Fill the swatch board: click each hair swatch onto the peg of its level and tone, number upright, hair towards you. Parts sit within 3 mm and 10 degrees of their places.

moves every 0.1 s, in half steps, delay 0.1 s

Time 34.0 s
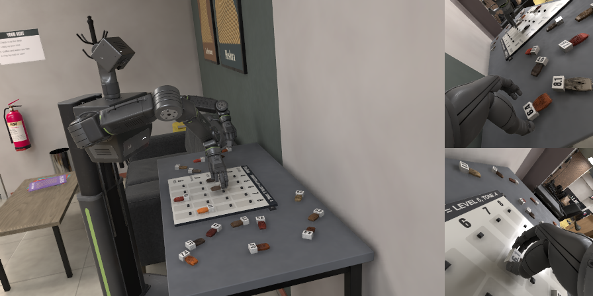C518 R484642568500600500523500403022t514519605i520554605m506553605r491536547l482535542e447552541 L493643701500600500472500596052t513493604i520429605m505428605r491466556l482467550e418579722

R497500497501502499500t502528490i497487495m499486493 L496506498t500497500i500504500m500503500
R497502497501504499500t502532488i497485495m498484493 L497516497t500495500i500506500m500505500
R499506496500504500500m498484492 L497524497t500495500
R499506496500504500500t502533487 L497526497t500495500i500505500m500505500
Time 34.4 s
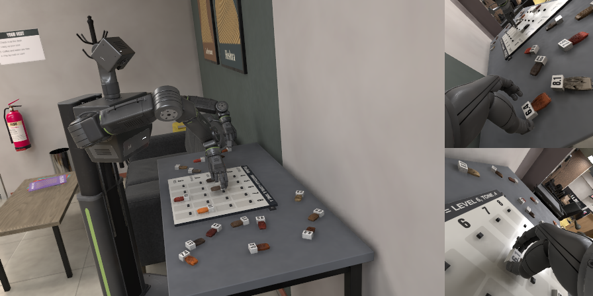C518 R484643568500600500522500402022t514519605i519554605m505553605r491536547l482535542e447552541 L493645701500600500472500596045t513490604i520433605m505432605r491466556l482467550e418579722

R497508497i498484494m500484492 L497522497t500496500i500505500m500504500
R496510498 L497516500t499496500i500505500m500504500
R497514500 L497510500t499496500i500504500m500504500
R497518500 Lt500496500i500504500m500504500
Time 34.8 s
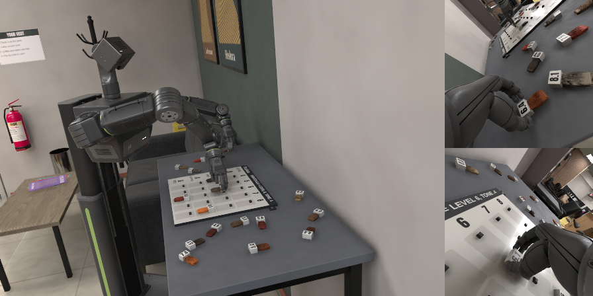C518 R485644567500600500520500402022t514519605i518554605m505553605r491536547l482535542e448554541 L493649701500600500472500596035t513485604i520438605m505437605r491466556l482467550e420579722

R499522499 Lt500496500i500504500m500504500
R497528500e506530500 Lt500496500i500504500m500504500
R497530500t501532487i499484494e506532500 Lt500496500i500504500m500504500
R494534500e504532499 Lt500498500i500502500m500504500
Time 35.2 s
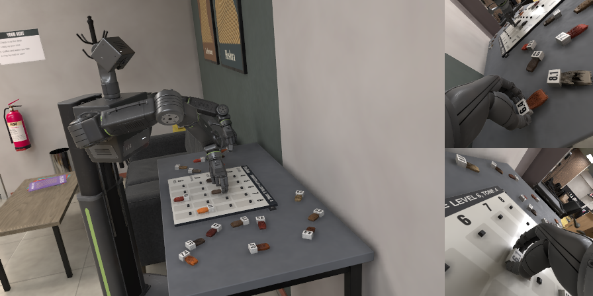C518 R485647567500600500520500402022t514519604i518554605m505553605r491536547l482535542e448556541 L492649701500600500472500596027t512481605i520442605m505441605r491466556l482467550e420579722

R497532500 L500498497t500501500i500499500m500504500
Lt501493498i499503499m500502499
R496520501 L503488497t502480495i499509498m500506498r500500498l500500498
R496512501 L501476499t503470489i498514496m500511495l501500498
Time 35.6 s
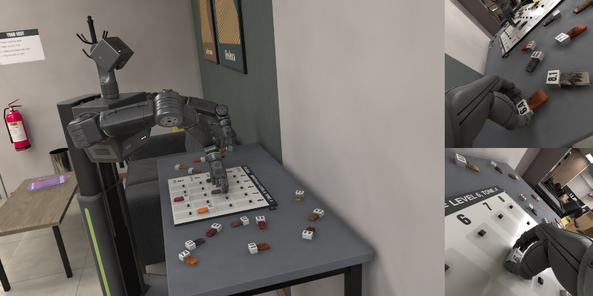C518 R485648567501600500520500402021t514518604i519553605m505552604r491536547l482535542e448558540 L492649701500600500472500596025t513481604i520443605m505443605r491466556l482467550e420579722

R496504501 L501460499t503470488i498515495m500513494r500500497
R496496501e500492508 L499448499t503470488i498516495m499515494l501499498
R496492501e499488511 L499446499r500500498
R496492501 L497454500r500500498l500500498
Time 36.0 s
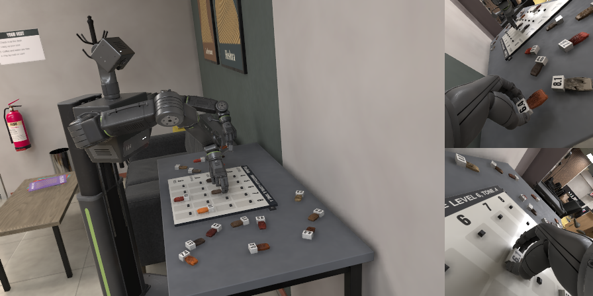C518 R485647567500600500520500402022t514519604i519553605m505553604r491536547l482535542e448557540 L493643701500600500472500596022t513478604i520443605m505443605r491466553l482466547e418579722

R496492501 L497468500r500500498l500500498
hold
Lm500514494r500500498l500500498
hold
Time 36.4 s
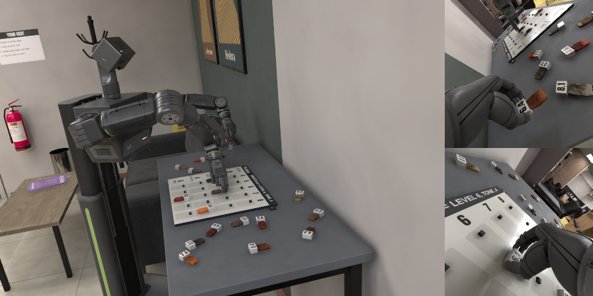C518 R485646567500600500520500402022t514519604i519554605m505553605r491536547l482535542e448556541 L493638701500600500472500596022t513478604i520444605m505444605r492466551l482466545e417579722

Lr500499498l500499498
hold
R497496500t501517496i499491498m500491497 L493498490t502473490i498515495m500513495r500499498
R497500500t500499500i500499500m500499500 L491498473t502474490i498514495m500512495l500499499
Ri500501500m500501500 L487498450t502475491i498513496r500499499
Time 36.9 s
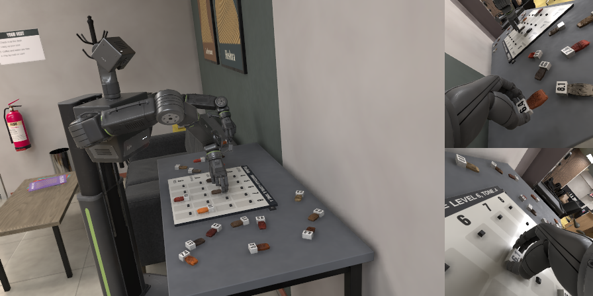C518 R485646567500600500520500402022t514519604i519554605m505554605r491536547l482535542e448556541 L493638700500600500472500596022t513478604i520444605m505444605r492466548l482465543e416579722

R497502500t500499500i500501500m500501500 L484498426500502500500t502476492m499511495
R497496500t500499499i500502499m500502499 L479500400t502477492r500499499e497502500
R497484500t500498500i500502500m500502500 L475500374i498512496e503498500
R495472491t499493500i500509500m500510500r500500502l500499503 L470498357497504500500m499511496e513496499
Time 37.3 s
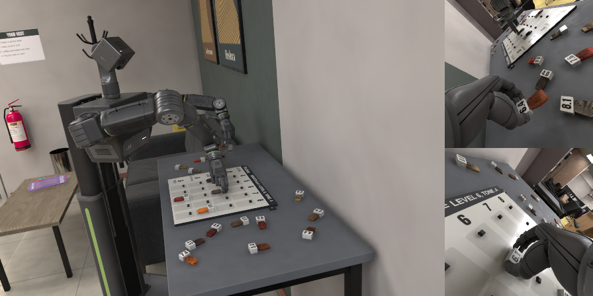C518 R485646568500600500520500402027t514517604i519557606m506556606r491536547l482535542e448556541 L491638690500600501472499596023t512479604i520444605m506443605r492465547l481465543e415578722

R491464476500498500500t499490501i500513500m500515500r500499503l500499502 L468496346e531492496
R484464455500494500500t499491500i500512499r500498506l501498505 L465496343497504500500e546488494
R478470434500490500500t499495500l500499502e482468435 L466498341t502478493r500499500e561484490
R470476411500486500500i501503500r500500503l501498503e474460427 L465498343499504499500e576482482
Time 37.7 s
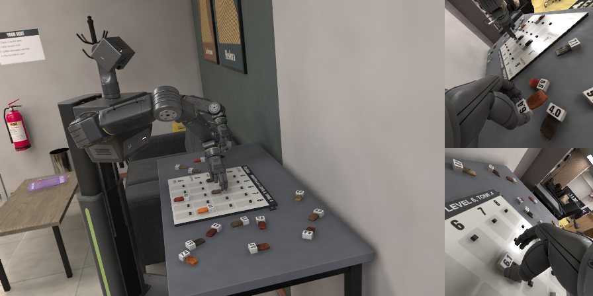C518 R484642565500600500522500402048t513508605i519569605m506569606r492535550l482534545e447551538 L486638666500600500474500597023t512479604i519444605m505443605r492464547l481465542e419577722

R464482389500484500500r500500502l501499502e464454416 L466496341
R458490376500482500500r500500502l501499502e456454410 L465496343497504500500
R454494369500480500500 L465498343
R454498366500480500500l500500501 L466498344497504500500
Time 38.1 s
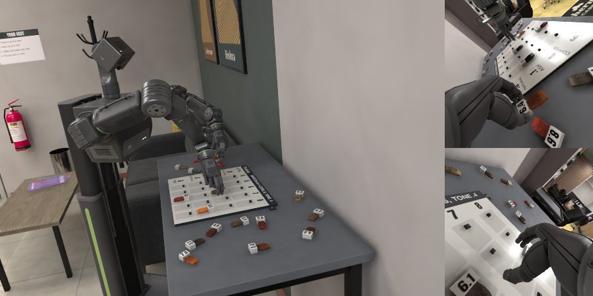C518 R479638548500600500530500405053t513506604i520572605m506572605r492534554l482532548e441544524 L481638640500600501476499597023t512479604i519444605m505444605r492464547l481465542e434574718

R454498366500480500500r500500501 L466498341
R454500366500480500500e419500382 L466498341497504500500
R454500366499480501500l500501501e401524365 L466498341497504500500
R454500366499480501500e381548357 L466498341
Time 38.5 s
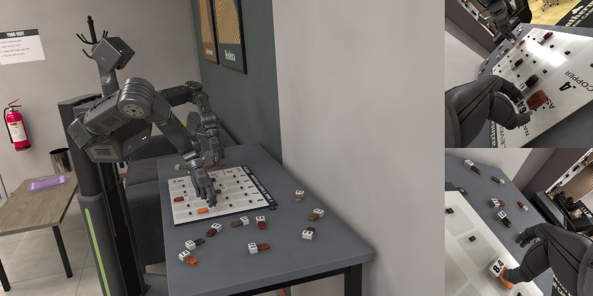C518 R471638525500600501541500409053t513506604i520572605m506572605r492534555l482532549e430540505 L476638614500600501478499597023t512479604i519444605m505444605r492464547l481465542e456570705

R454502366500482500500e362562363 L466498341499502499500
R455506370500482500500e348572378 L468502346499502499500
R458510376499482499500e349580402 L467506354
R463514391499484499500e365582429 L472512371499502499500
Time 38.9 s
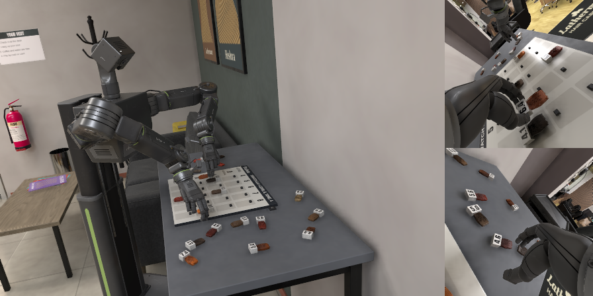C518 R464638503500600501552501414053t513506604i520572605m506572605r492534556l482533550e408548482 L471638588500600501479499598023t512479604i519444605m505444605r492464547l481465542e475571682

R467518408499488499500e385572451 L478516393499502499500
R474520429499490499500e418558472 L484518420
R481518452e445544485 L488518446
R489512473497496500500e472528493 L493512469
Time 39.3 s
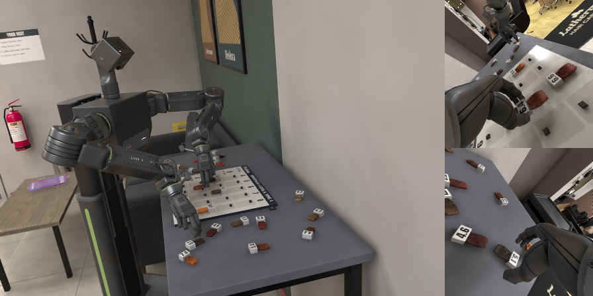C518 R459641486500600501559501419053t513506604i520572605m506572605r492534556l482533550e387561472 L467641568500600501481499598023t512479604i519444605m505444605r492464547l481465542e482575661

L496506484
L499502496
R499500501
hold
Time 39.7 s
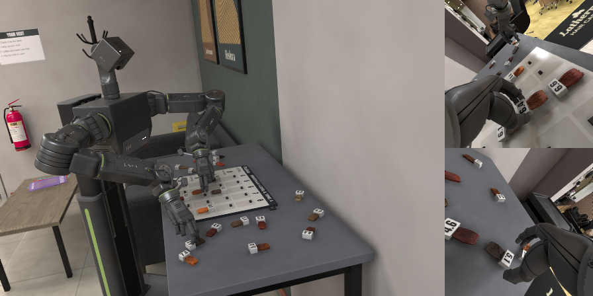C518 R458643483500600500560500420053t513506604i520572605m506572605r492534556l482533550e383564471 L466642564500600500481500598023t512479604i519444605m505444605r492464547l481465542e483577656

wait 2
Lt503478493i499511497m499510496
R500498506 L500500506
L501500507
R500498506
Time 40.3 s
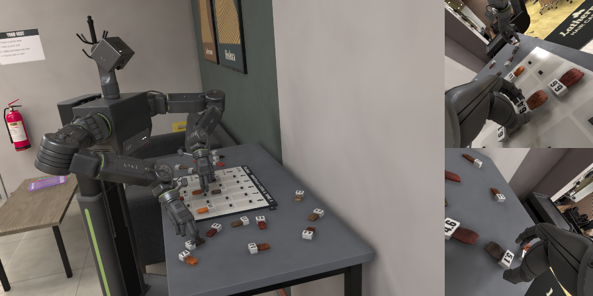C518 R458643483500600500560500420053t513506604i520572605m506572605r492534556l482533550e383564471 L466642564500600500481500598023t512479604i520444605m504444605r492464547l481465542e483577656

hold
hold
hold
R500506503t500505500i500496500m500495500 L497502500t502474491i499513496m500512496
R500516503i500495500 L497504500500502500500t503471489i498515495m500513495
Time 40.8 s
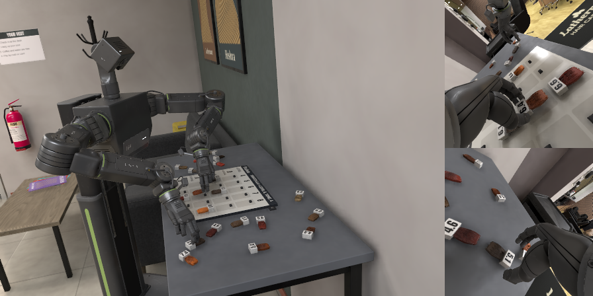C518 R458643483500600500560500420053t513506604i520572605m506572605r492534556l482533550e383564471 L466643565500600500481500598023t513479604i520444605m504444605r492464547l481465542e483577657

R500524503t500505500i500495500m500495500e507516499 L497506500t503470488i498516495m500514494
R501526501t500505500i500495500m500495500e507520499 L497506500
R500522500t500504500i500495500m500495500e506524500 L499508501
R499516501t500504500i500495500m500495500e501516499 L497512503
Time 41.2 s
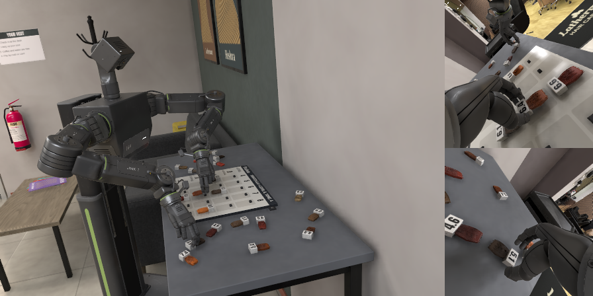C518 R458647483500600500560500420042t513512604i520566605m506566605r492534556l482533550e384566471 L466643564500600500481500598022t512479604i520444605m505444605r492464547l481465542e483578656

Rt500504500i500495500m500495500e499512499 L497516503
R500502503t500504500i500494500m500495500 L497518503
Rt500504500i500494500m500495500 L499522501
Rt500504500i500494500m500495500 L499526501
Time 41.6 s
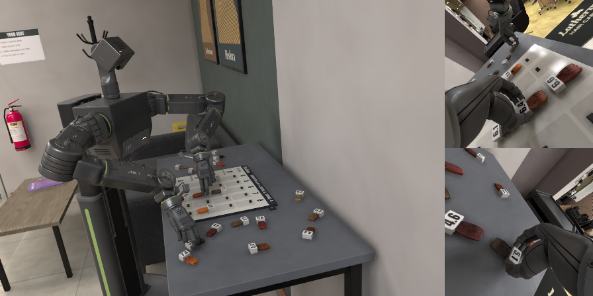C518 R458649483500600500560500420031t513516605i520560605m506560605r492534556l482533550e384569471 L466646564500600500482500598022t512479604i520444605m505444605r492464547l481465542e482580656

Rt500504500i500494500m500495500 L499530501
R499500501t499500500i500499500m500494500 L497536503
Rt501512497i499494498m499495498r500500499l500500499
R501500499t502524492i498490496m499491495r500500497l500500498 L498530504501500501500
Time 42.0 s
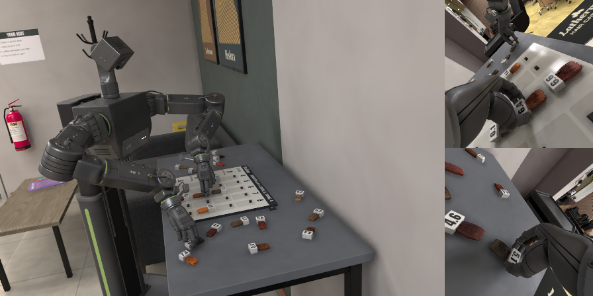C518 R458649483500600500560500420025t513517605i521555606m506555606r492534556l482533550e385569471 L466648564501600499482501598022t511479604i520445605m504445604r492464547l481465542e482581656

R501490499t503533487i498485494m499487493 L498522504
R500476500t503531488l501500498 L498514504
R500460500i497483494m500485493r500500498l501501498 L498504504
R501448501r500500498 L498496504
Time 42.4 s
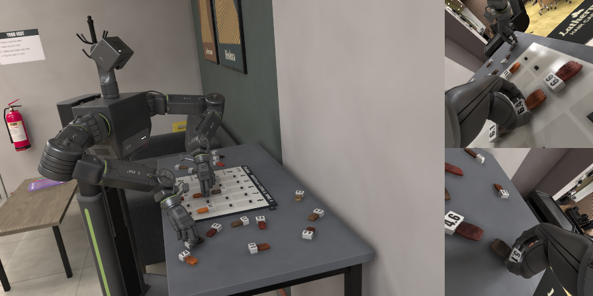C518 R458648483500600500560500420022t513520604i521555605m505555605r492534553l482533548e384569471 L466648564501600499482501598022t511480604i520445605m504445603r492464547l481465542e482581656

R500446503r500500498l500500498 L498494504
R499454501 L497492503
R497468503r500500498l500500498
L497494503
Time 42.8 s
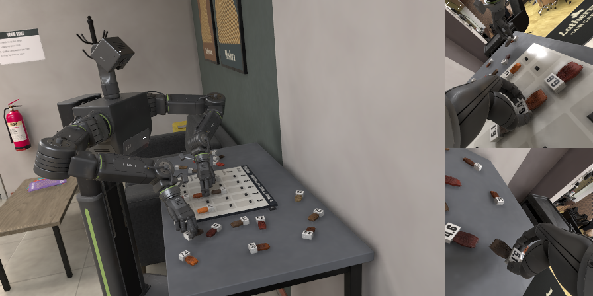C518 R458640483500600500560500420022t513520604i519555605m507555605r492534551l482533546e381567470 L466647564500600500482500598022t511479604i520445605m504444604r492464547l481465542e482581656

hold
Rr500501498l500501498
hold
hold
R501498513500492500500t503528490i499485495m498486494r500501499 L497498503t502484496i499508498m500507498e502492496
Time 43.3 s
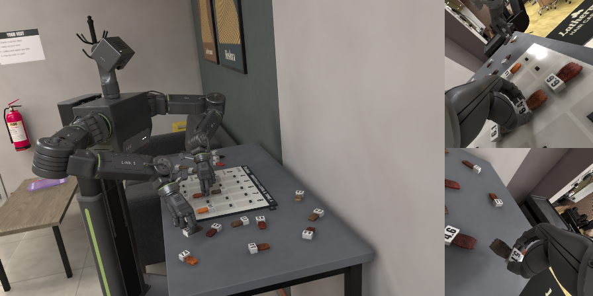C518 R458638483500600500560500420022t513520604i519555605m507555605r492534548l482534543e380566470 L466647564500600500482500598022t511479604i520445605m504444604r492464547l481465542e482581657

R503498524500482500500t503527491i499486496m498487495 L497502503t500501500i500501500m500501500
R507498543500470500500t503525491i499487496m498488495 Li500499500m500499500
R509498557500460500500t503525492r499501499 L497500503t500501500i500498500m500498500
R514498574500446500500t503524492m499488495e508510500 L498490504t500501500i500498500m500498500
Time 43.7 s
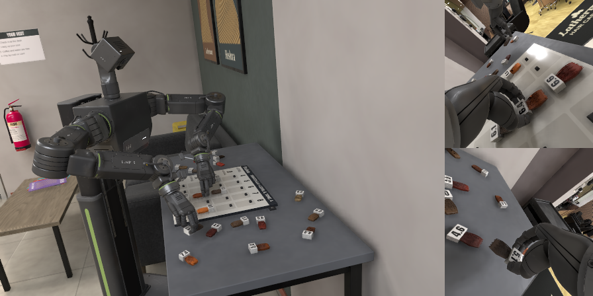C518 R459638486500600500567500425022t513520604i520555606m506555605r492535547l482535543e380566470 L466647564500600500482500598026t511481605i520444605m504443605r492464547l481465542e482580656

R519498586500436500500i498487496e511512501 L498476507t500502500i500497500m500497500
R520498593501430499500t502523492i498488496m499489495e520508504 L499466520500502500500t501507500i500492500m500492500r500501503l500501503
R521498597501428499500e524502503 L501464540500506500500t501512500i500487500m500487500l500501502
R519498599501426499500e532496506 L504468567500510500500t501510500m501489500r500502506l501502505
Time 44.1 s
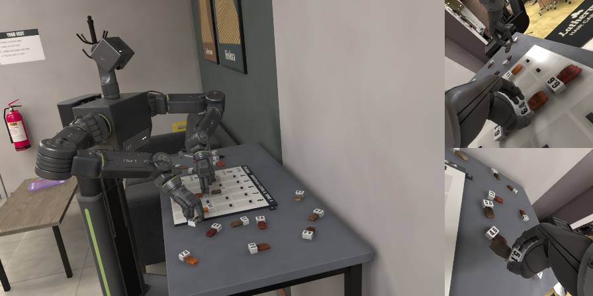C518 R462638499500600500588500452022t513520604i520555606m505555605r491536547l482535543e382568470 L466644565500600500482500598032t511484605i520439606m504439605r492464547l481465543e482578657

R519498601501426499500e543488509 L506474592500516500500r500500503l500501502
R519498601501426499500 L507480621500520500500r500499503l501502503
R519498599500426500500 L506486643500524500500r500500502l501501502
R519498599500426500500 L505492657501524501500l501501502
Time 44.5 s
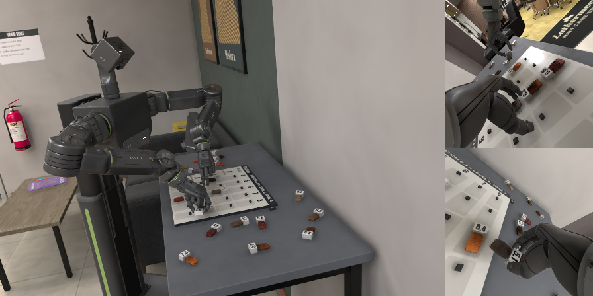C518 R465638515500600500600500492022t513520604i520555606m504555605r491536547l482535543e388566471 L467639579501600500490500599052t512493605i520429606m505428605r492465552l482467547e479571672

R519498599501426499500 L507496662501526501500e402482651
R519498599501426499500t501522493m501490496e568490524 L507498662501526501500r500501501l500500501e386502645
R521498597501426499500 L507500662501526501500
R521498597501426499500e580486538 L504500662499528501500
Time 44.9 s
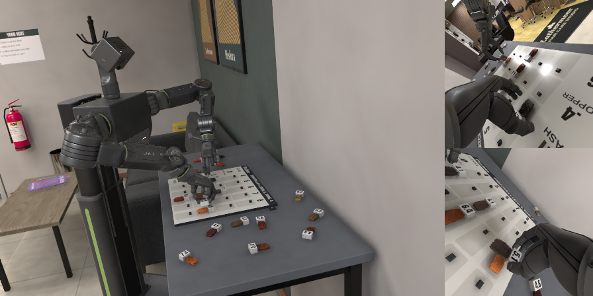C518 R469638532500600500594500535022t513520604i520555606m505555605r491536547l482535543e399563475 L469638605501600500504500600053t512494604i520428606m505428605r492465554l482468549e464568697

R520498596501426499500e583486543 L504500662499528501500r500500501l500499501
R520498596501428499500e583488549 L505500663499528501500
R520498596501428499500e581500553 L507500662501528501500
R521498597501426499500e578524553 L507498662501528501500
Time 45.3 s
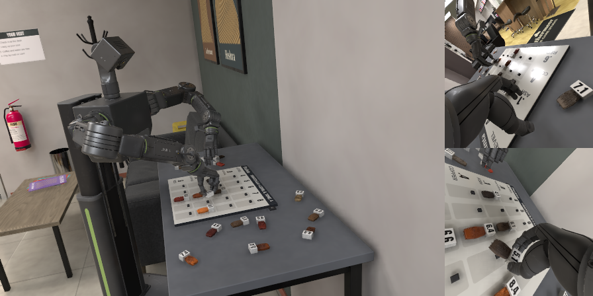C518 R473638548499600500571500571022t512520604i520555605m506555605r491536547l482535543e412561481 L470638632501600499519501598053t512494604i520428606m505428605r492466555l482467550e441572715

R520498596501426499500 L507498662501528501500
R518498597501426499500 L507500665501526501500
R517502596501426499500 L505504663503526500500e450496513
R517504590501430499500 L504508656503526500500e470484509
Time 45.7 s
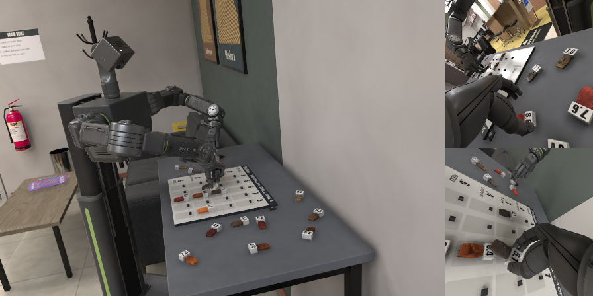C518 R477638564500600499535501594022t512520604i520555605m506555605r491536547l482535543e425566490 L472638659500600499534501594053t512494604i520428606m505428605r492466555l482467550e424575721

R514508584501434499500 L505510645503524500500e488474505
R514512571501444499500t503522493m499489496 L506514622503520500500e504476502
R510516559501456499500 L504518599503516500500e513480499
R505516541501468499500 L501520569503512500500e517486498
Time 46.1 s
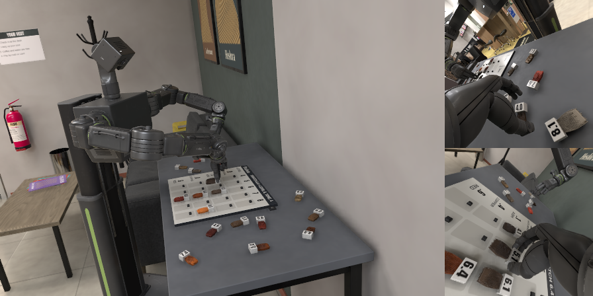C518 R480639579500600500497500600022t512520604i520555605m506555605r491536547l482535543e435575503 L474640683500600498546501589053t512494604i520428606m505428605r492466555l482467550e420572722

R502514526501480499500 L499516547503510500500e516492499
R499510514501488499500 L499510525e513496499
Le508498500
hold
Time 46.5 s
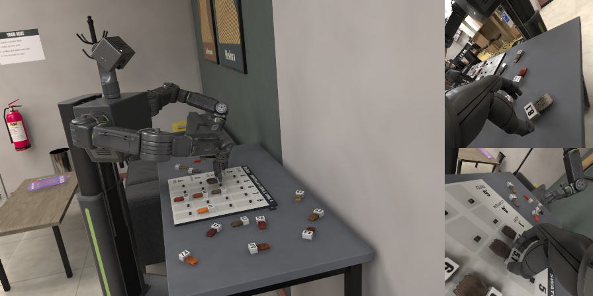C518 R481642585500600500482500598022t513520604i520555605m506555605r491536547l482535543e439578509 L474643693500600499552501586053t512494604i520428606m505428605r492466555l482467550e422570722

hold
hold
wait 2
R497498494 L497498497
R496498493 L496498496
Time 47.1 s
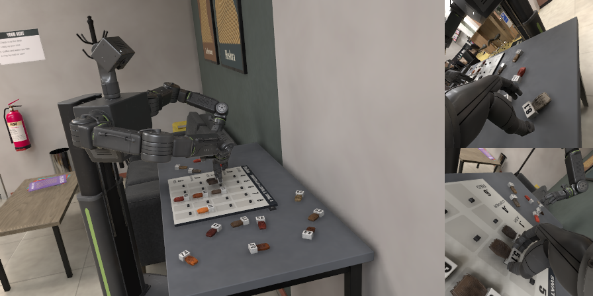C518 R481642585500600500481500598022t513520604i520555605m506555605r491536547l482535543e439579510 L474644694500600500552500585053t512494604i520428606m505428605r492466555l482467550e422570722

hold
hold
hold
R499502499 L497506497t500498500i500501500m500502500
R499506499499502501500t504529490i498485495m499486494 L497516497t500495500i500504500m500505500
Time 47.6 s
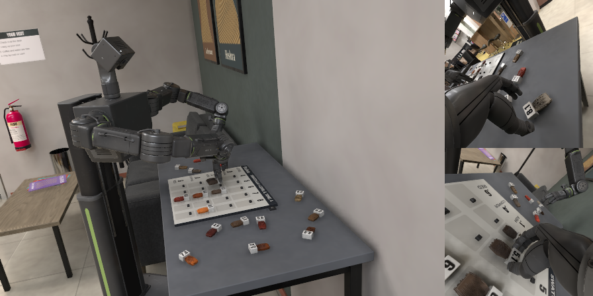C518 R481642584500600501481500598022t513520604i520555605m506555605r491536547l482535543e439579509 L474644693500600500552500585053t512494604i520428606m505428605r492466555l482467550e422570722

R499508499t504530488i498484494 L497524497
R499508499m499485493 L496526498t500495500i500505500m500505500
R497508500 L496522498t500496500i500505500m500505500
R497510500 L497516500t500496500i500505500m500505500
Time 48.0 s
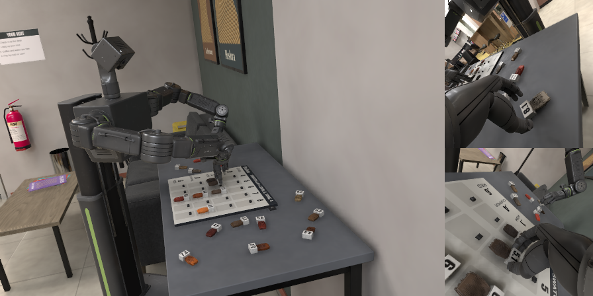C518 R481643584500600500482500598022t513520604i521554605m506555605r491536547l482535543e439579510 L474647693500600500552500585044t512489605i520432606m505433605r492466555l482467550e424570721

R497514500 Lt500496500i500505500m500505500
R497518500 L499504499t500496500i500506500m500505500
R497522500 Lt500496500i500506500m500505500
R496526498 Lt500496500i500506500m500505500
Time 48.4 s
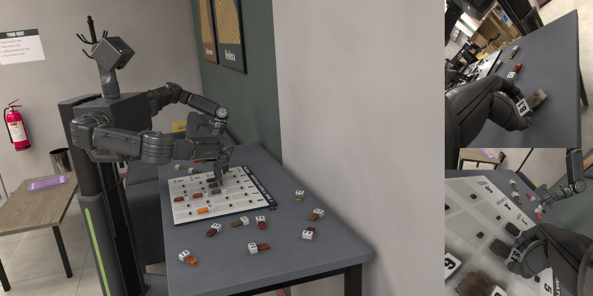C518 R481646584500600500482500598022t513520604i521554605m506555605r491536547l482535543e439581510 L474649693500600500552500585033t512485605i520439606m505439605r492466555l482467550e425571721

R497532497 Lt500496500i500506500m500505500
R497536497 Lt500495500i500506500m500505500
R497534497 Lt500499500i500502500m499500500
L501498499t501487497i499506498m500504498r500500499l500500499
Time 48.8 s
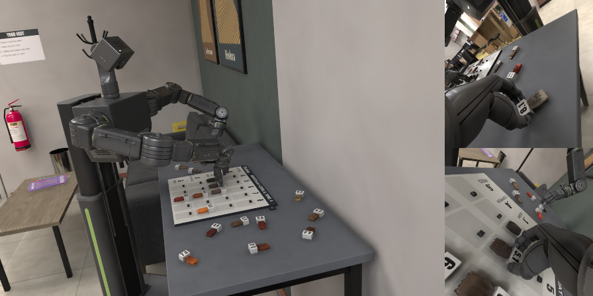C518 R481647584500600500482500598022t512519604i521553604m506553604r491536547l482535543e439582511 L473649693500600500552500585026t512482605i520445606m505444605r492466555l482467550e425570721

R499522496e500506503 L501488499t503475492i498511496m500509496r500500497l500500498
R497514494e500500500 L501476499t504468488i498516494m500514494
R497504494e501494499 L500460497l501500498
R497496494e501496499 L500448497t504469488i498518494m499515494r500500498l501500498e484482504
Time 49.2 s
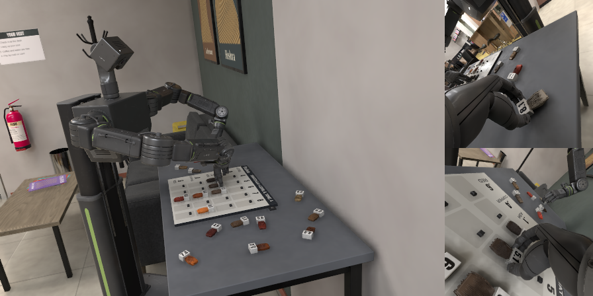C518 R481647585500600500482500598022t512518604i521552604m506553603r491536547l482535543e440582511 L473648693500600500552500585023t512480604i520445606m506444605r492466553l482467548e424570721

R497494497e500494497 L500446497r500500498e490472504
R497494497 L497454497r500500498l500500498e499464499
R497494497 L497470497
Li496516494r500500498l500500498
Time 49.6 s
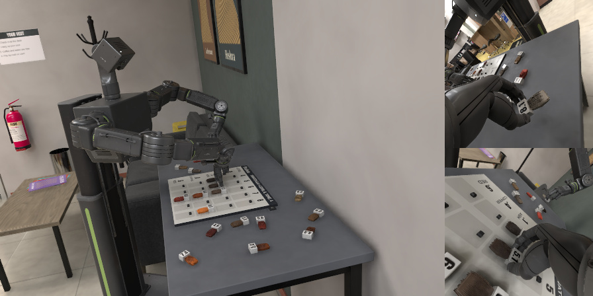C518 R481647584500600500482500598022t512519604i521553605m506554604r491536547l482535543e440581510 L474640693500600500552500585022t512480604i522446606m506445605r492466551l483467546e422567722

hold
L497496500
Lt505469487r499499498l500499499
hold
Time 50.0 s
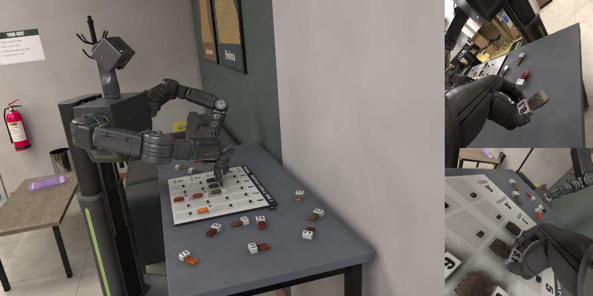C518 R481646584500600500482500598022t513519604i521554605m506554604r491536547l482535543e439581510 L474638693500600500552500585022t512480604i521446606m506445605r492466549l482467545e422565722

R497498497t501516496i498492498m499492497 L498498489500498500500t505471489i497515494m498514494l500499499
R497500497t500499500i500499500m500499500 L498498472500496500500t505473490m498513494r500499499l500499499
R497502497i500501500m500501500 L502498446500492500500t505474491i497514495m498513495e517496495
Rt500499500i500501500m500502500 L505498422500490500500t504475491m499512495r500499499
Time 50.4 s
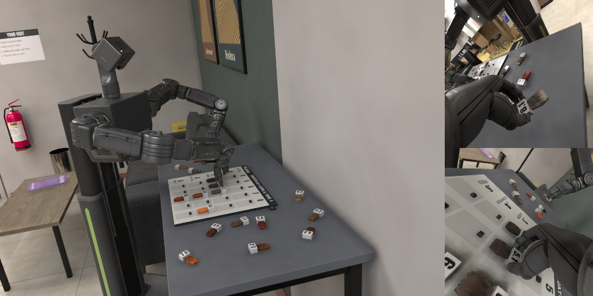C518 R481646584500600500482500598023t512518604i521554605m506555605r491536547l482535543e439581510 L474638692500600500551500586022t513480604i521445606m505445605r491465548l482466544e422565722

R497496497t500499500i500502500m500502500 L509500394500484500500t503475492m500511496
R497484497t500498500i500503500m500502500 L512500367500480500500t502475492m500510496
R495472488501502499500t500494500i500510500m500509500r500499503l500500502 L514498349500478500500t501476492i498514495
R490464474501508499500t500490500i499515500m500514500l500499503 L514498341499476499500
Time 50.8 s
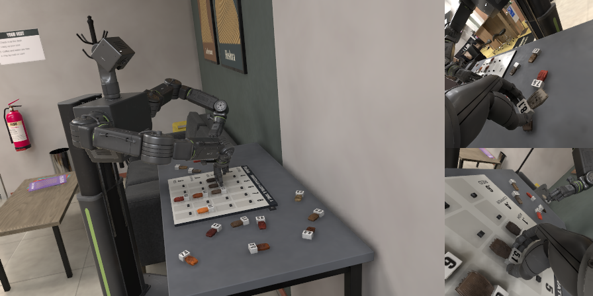C518 R481646584500600500482500598028t512516604i521557605m506558605r491536547l482535543e439580510 L476638676500600501544500590023t514480605i520445606m505446605r492464547l482465543e426566721

R485464448500514500500r500499506l500498505 L515496338499476499500
R479468424500520500500i499507500m499507500r500499504 L515496335497476500500
R474476397500526500500r500500503l500500503e442470418 L515496335497476500500
R468482370500532500500r500500502l501500501 L515496335499476499500e592552449
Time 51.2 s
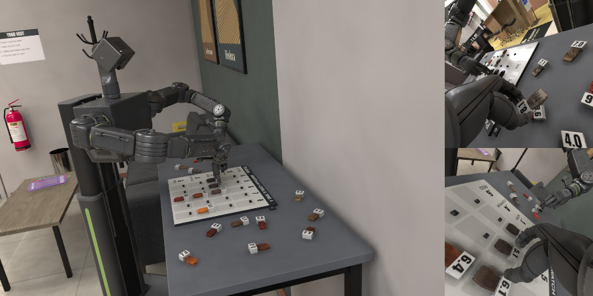C518 R479640577500600500489500599051t512507604i520571605m506571605r491534552l481533547e435577502 L479638650499600501532499595022t514480604i519445606m505446605r492464547l482465543e437572717

R463490352500536500500l501500501 L515496335497476497500t501476493i499513496
R461492344500538500500r500500502l501500501 L515496335497476497500
R458498341500540503500l500500501 L515498332499474499500
R459500340500540503500l500500501 L516498334499474499500
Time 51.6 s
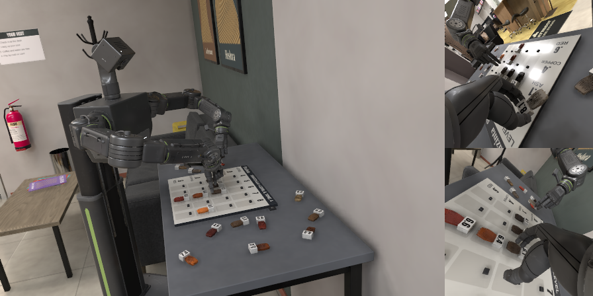C518 R474638554501600500509500600052t512506604i520572605m505571605r491534554l482533549e420572486 L482638622499600501519500598023t513481605i520445606m505446605r492464547l482465543e452581708

R461500338499540501500r500499501e380500439 L516498334499474499500
R462500340499540501500e386496452 L516496337499476499500
R461500341500540500500e387496462 L516498337499476499500
R461500341500540500500e399498473 L516496337497476497500
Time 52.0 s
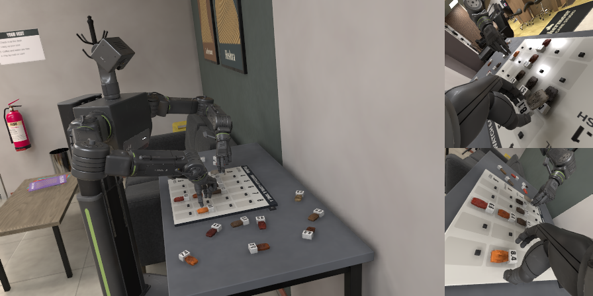C518 R468638527500600500532500595052t512506604i520572605m505571605r491534556l482533550e399572474 L484638595499600501504499600023t513481605i520446606m505446605r492464547l482465543e468588689

R459500340499540501500 L516498337499476496500
R461502341499540501500 L516500337499474496500
R460504347499538501500 L516502342500476497500e530512346
R463508355499536501500 L515506351499476499500e517508352
